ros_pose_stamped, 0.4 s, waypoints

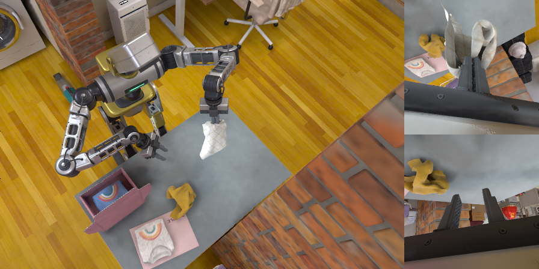R 396 -39 149, 47 46 -76, -73 68 -5, 36. L 473 175 385, 33 -2 -94, 63 75 21, 2. Base. Camera 874 -293 1546, -30 30 -90, 57 82 8
right_pose: {position: {x: 0.3959, y: -0.0387, z: 0.1488}, orientation: {x: -0.382, y: 0.855, z: 0.119, w: 0.329}}
right_gripper: {position: 0.0362}
left_pose: {position: {x: 0.4726, y: 0.1751, z: 0.3848}, orientation: {x: 0.348, y: 0.922, z: 0.052, w: 0.160}}
left_gripper: {position: 0.0023}
base: {forward: 0.0000, left: 0.0000, turn_left: 0.000}

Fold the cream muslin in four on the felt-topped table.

right_pose: {position: {x: 0.4135, y: -0.0094, z: 0.1677}, orientation: {x: -0.351, y: 0.821, z: 0.154, w: 0.423}}
left_pose: {position: {x: 0.4842, y: 0.1696, z: 0.3835}, orientation: {x: 0.232, y: 0.958, z: 0.072, w: 0.151}}
left_gripper: {position: 0.0001}
